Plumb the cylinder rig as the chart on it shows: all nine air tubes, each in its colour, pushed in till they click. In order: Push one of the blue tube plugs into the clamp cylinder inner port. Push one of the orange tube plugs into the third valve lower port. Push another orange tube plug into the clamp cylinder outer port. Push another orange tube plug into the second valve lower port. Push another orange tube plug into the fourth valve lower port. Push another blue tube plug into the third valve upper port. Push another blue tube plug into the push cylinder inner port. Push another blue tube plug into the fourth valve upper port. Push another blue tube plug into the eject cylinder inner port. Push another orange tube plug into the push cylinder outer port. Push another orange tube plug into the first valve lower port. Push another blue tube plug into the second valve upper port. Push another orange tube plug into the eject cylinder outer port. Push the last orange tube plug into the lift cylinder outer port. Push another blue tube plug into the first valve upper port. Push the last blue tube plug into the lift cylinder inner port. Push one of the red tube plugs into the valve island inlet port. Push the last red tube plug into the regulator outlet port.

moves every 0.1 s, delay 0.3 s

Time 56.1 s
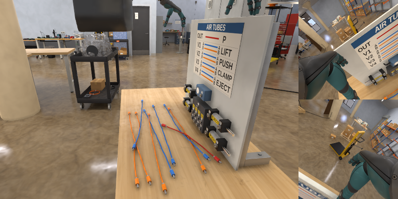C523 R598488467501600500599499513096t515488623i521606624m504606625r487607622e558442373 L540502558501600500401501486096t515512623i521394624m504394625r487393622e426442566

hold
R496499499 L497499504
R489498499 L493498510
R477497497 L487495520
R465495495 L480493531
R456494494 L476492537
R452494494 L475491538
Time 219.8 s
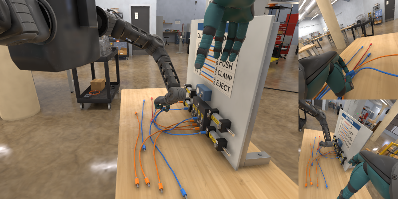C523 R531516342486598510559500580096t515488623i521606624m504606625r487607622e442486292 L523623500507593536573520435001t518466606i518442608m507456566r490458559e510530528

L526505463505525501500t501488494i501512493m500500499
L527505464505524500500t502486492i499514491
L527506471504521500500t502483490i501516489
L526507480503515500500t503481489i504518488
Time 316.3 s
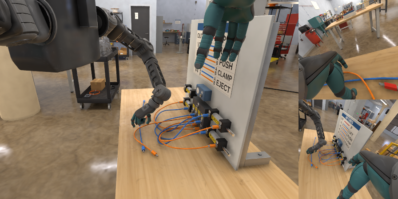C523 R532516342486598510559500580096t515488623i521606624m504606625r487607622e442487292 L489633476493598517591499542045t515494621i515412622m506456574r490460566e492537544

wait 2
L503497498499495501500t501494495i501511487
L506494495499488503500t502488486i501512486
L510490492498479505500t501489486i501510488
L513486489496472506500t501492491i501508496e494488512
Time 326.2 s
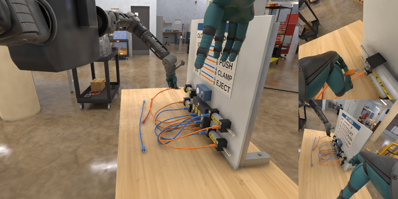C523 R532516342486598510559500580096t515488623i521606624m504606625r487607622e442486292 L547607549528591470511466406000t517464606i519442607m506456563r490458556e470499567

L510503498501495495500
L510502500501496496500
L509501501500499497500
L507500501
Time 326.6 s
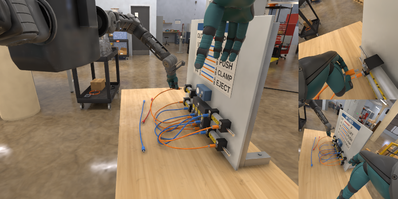C523 R532516342486598510559500580096t515488623i521606624m504606625r487607622e442486292 L550608549533590472513466407000t517464606i519442607m506456563r490458556e470501567

L506499501
L505499501
hold
hold
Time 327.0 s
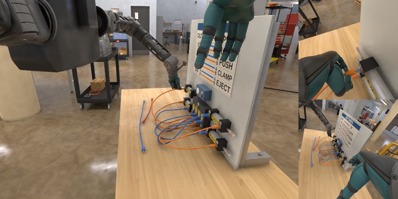C523 R532516342486598510559500580096t515488623i521606624m504606625r487607622e442486292 L553608549537589473514466407000t517464606i519442607m506456563r490458556e471505566

hold
L504498500501498498500
L506498500501496497500
L508496500
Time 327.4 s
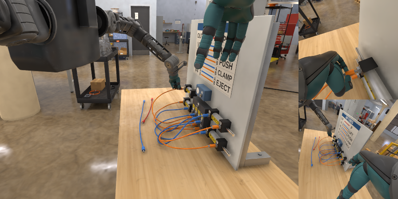C523 R531516342486598510559500580096t515488623i521606624m504606625r487607622e442486292 L554608549537589473514466407000t517464605i519442607m506456563r490458556e471506566

L510495501500499498500
L510495501
L512493501t506481488m500499499r500499499
L514493501500501498500
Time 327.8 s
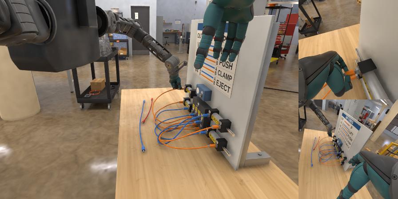C523 R531516342486598510559500580096t515488623i521606624m504606625r487607622e442486292 L555608549539589475517466407000t516463605i519441607m506456563r490458556e471507566

L516493502
L517492503t504481487
L516492503500500498500
L515492503
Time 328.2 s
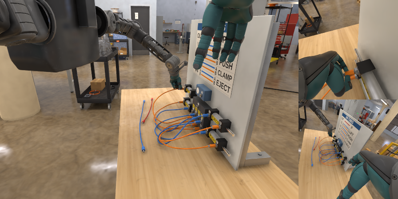C523 R531516342486598510559500580096t515488623i521606624m504606625r487607622e442486292 L556608549540588475517466407000t516463605i518441607m506455562r490457555e471508566

L514493502
L509495501501501499500
L504498501500501500500
L501500500500501501500
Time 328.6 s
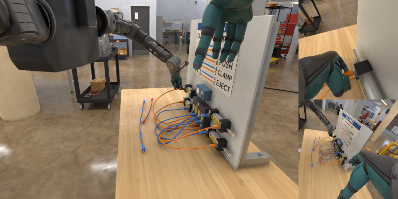C523 R531516342486598510559500580096t515488623i521606624m504606625r487607622e442486292 L557608550540588475517466408000t513463605i518441607m506455562r490457555e471510566

L498502500500501502500
L498502500
hold
hold
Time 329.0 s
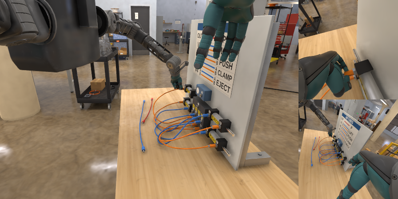C523 R531516342486598510559500580096t515488623i521606624m504606625r487607622e442486292 L557608550540588475517466407000t514463605i519442607m506455562r490457555e471509566

Lt503490495i502511495
Lt499500500i500501500
Lt499502500i499498500
Lt500504500i499496499
Lt500504501
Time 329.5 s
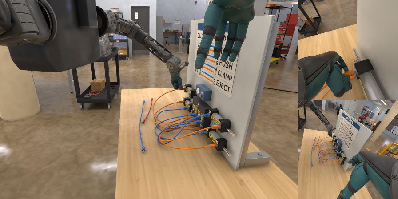C523 R532516342486598510559500580096t515488623i521606624m504606625r487607622e442486292 L557608550539589475517466407001t515464605i519442607m506455562r490457555e471509566

Lt500502501i500498500
L500500500t500501500m500501503r500501503
Lt502501500i499499501m500502507r500501505
Lm500502507r500501505
